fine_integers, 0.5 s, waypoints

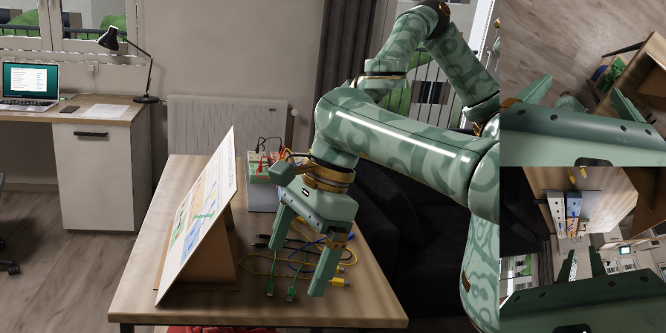R 479 -138 327, 42 -64 -65, 84 55 -1, 24. L 503 345 237, 20 15 -97, 57 -82 -1, 110. Base. Camera 472 877 582, 18 -92 -36, -97 -22 6
47929,-13806,32706,11038,20545,-5163,2373,50270,34456,23681,-28938,-9109,-3679,11000,0,0,0

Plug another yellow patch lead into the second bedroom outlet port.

47973,-13874,32666,11041,20558,-5160,2373,50310,34397,23678,-28926,-9105,-3673,11000,4499,-12625,1686
